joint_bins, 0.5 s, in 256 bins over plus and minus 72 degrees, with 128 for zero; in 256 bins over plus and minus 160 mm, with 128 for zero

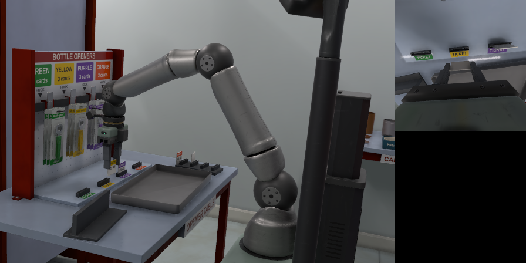R joints 0 26 -9 91 5 64 -10, 573 -67 867, 0 0 -100, -1 -100 0, 49. Torso joints 340. Base. Camera -155 1239 1279, 32 -93 -19, -94 -34 7

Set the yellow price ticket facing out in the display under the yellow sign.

128 135 129 120 128 128 127 90 128 128 128 128
